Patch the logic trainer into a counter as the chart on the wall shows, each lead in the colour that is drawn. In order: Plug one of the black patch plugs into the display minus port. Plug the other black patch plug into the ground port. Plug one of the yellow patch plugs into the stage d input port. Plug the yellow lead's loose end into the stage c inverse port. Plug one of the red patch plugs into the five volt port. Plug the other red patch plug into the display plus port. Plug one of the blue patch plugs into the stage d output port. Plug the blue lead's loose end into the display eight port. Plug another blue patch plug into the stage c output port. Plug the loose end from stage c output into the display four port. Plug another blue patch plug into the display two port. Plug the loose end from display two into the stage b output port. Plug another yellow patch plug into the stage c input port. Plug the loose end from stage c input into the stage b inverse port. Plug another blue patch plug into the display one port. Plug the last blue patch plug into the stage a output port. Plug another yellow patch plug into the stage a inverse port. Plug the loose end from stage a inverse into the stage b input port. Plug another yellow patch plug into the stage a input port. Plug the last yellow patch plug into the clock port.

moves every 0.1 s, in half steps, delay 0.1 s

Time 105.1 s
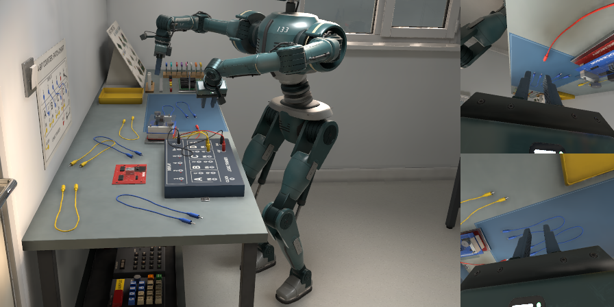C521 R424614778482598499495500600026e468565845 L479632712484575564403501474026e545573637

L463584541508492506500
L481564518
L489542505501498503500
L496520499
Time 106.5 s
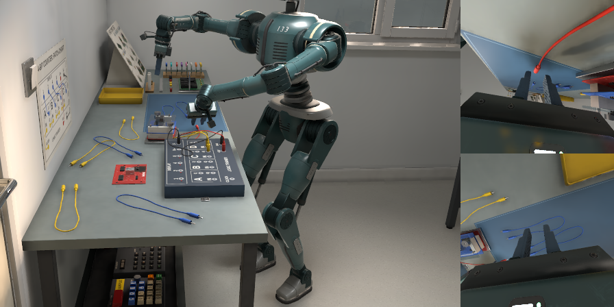C521 R424614778482598499495500600026e468565845 L472650722481570568404500473026e540586644

L499506512500506500500
L500508507500504500500
L501510503
L500512500
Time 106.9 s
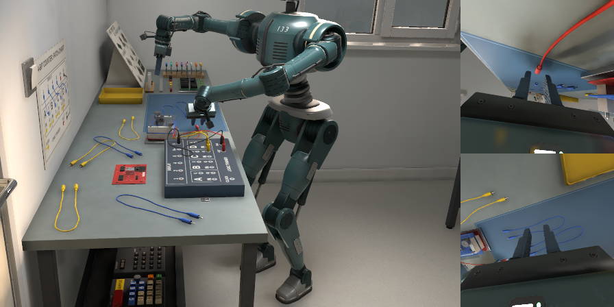C521 R424614778482598499495500600026e468565845 L472651724483570569403500477026e539588645

L500512500
L500512500
L500512500
L500512500
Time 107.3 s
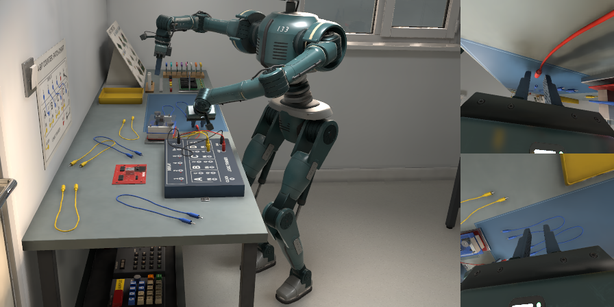C521 R424614778482598499495500600026e468565845 L472654724484570569403500477026e539589646

L500512500
L500500500
hold
hold
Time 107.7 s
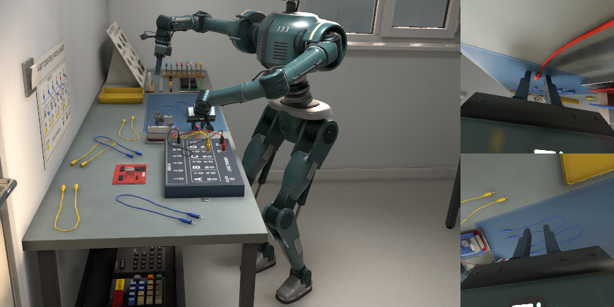C521 R424614778482598499495500600026e468565845 L472655724483570569403500477026e539590646

hold
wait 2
L500500500500500500474
hold
hold
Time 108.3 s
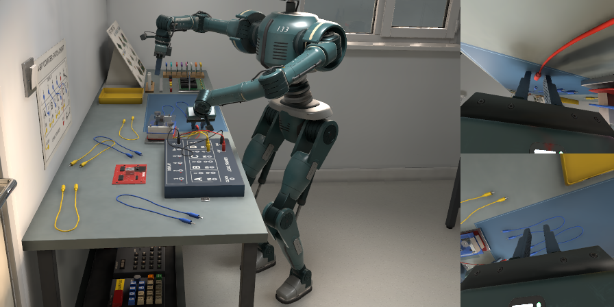C521 R424614778482598499495500600026e468565845 L472655724483570569403500477017e539589646

hold
hold
L500486500
L498466499
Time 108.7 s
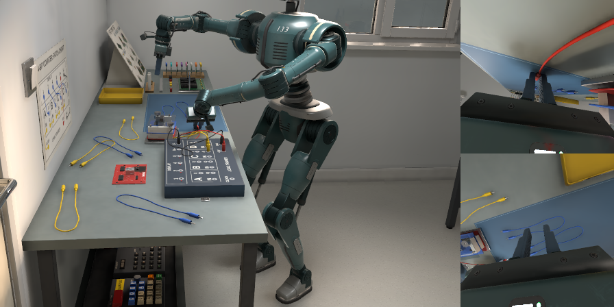C521 R424614778482598499495500600026e468565845 L472655724483570569403500477009e539589646

L499432494497502498500
L502402487492506497500
L504386469481514497500
L508384448470524495500
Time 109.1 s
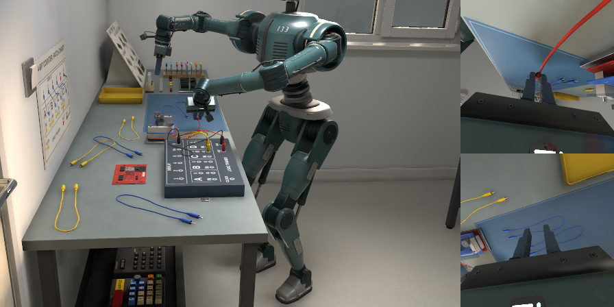C521 R424614778482598499495500600026e468565845 L472639722486573566402500479009e538576643

L509396425457534496500
L508412405447540496500
L506436389441542499500e494402520
L508458380440544503500e501416517
